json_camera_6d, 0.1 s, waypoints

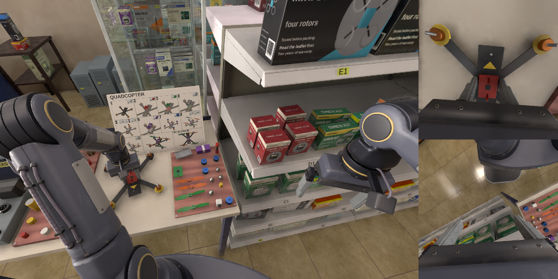R 275 134 423, 0 70 71, -97 -16 16, 110. L -330 165 772, 0 70 72, -92 29 -28, 46. Base. Camera 701, 0 -70 -72
{"right": {"position": [0.275, 0.134, 0.423], "rotation": [-0.226, 0.696, -0.681, -0.974, -0.162, 0.158], "gripper": 0.110}, "left": {"position": [-0.330, 0.165, 0.772], "rotation": [0.398, 0.655, -0.642, -0.917, 0.286, -0.277], "gripper": 0.046}, "base": [0.000, 0.000, 0.000]}

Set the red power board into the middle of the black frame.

{"right": {"position": [0.276, 0.134, 0.423], "rotation": [-0.226, 0.697, -0.680, -0.974, -0.162, 0.158], "gripper": 0.110}, "left": {"position": [-0.331, 0.165, 0.773], "rotation": [0.401, 0.658, -0.638, -0.916, 0.291, -0.276], "gripper": 0.049}, "base": [0.001, 0.000, 0.000]}
